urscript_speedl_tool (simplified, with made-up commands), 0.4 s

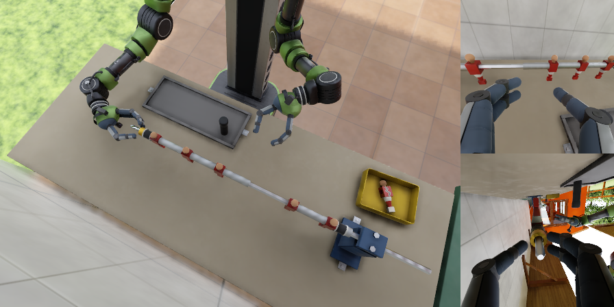R -326 760 370, 90 0 -43, 43 0 90, 30, tips 0 -24 145, 12 23 146, -12 23 146. L 109 710 326, -58 34 -74, -79 0 62, 51, tips 0 35 145, 12 -34 147, -12 -34 147. Base. Camera 889, -1 94 35, 100 1 0

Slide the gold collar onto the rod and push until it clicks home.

right: speedl(in_tool([0.000, 0.001, -0.003, 0.00, 0.00, 0.00]), a=5)
right: rq_move(192)
right: set_thumb([0.000, -0.003, 0.003])
right: set_index([0.000, 0.002, 0.003])
right: set_middle([0.000, 0.000, 0.000])
left: speedl(in_tool([0.000, 0.000, 0.000, 0.00, 0.00, 0.00]), a=5)
left: rq_move(150)
left: set_thumb([0.000, 0.000, 0.000])
left: set_index([0.000, 0.000, 0.000])
left: set_middle([0.000, 0.000, 0.000])
set_base([0.000, 0.000, 0.000])
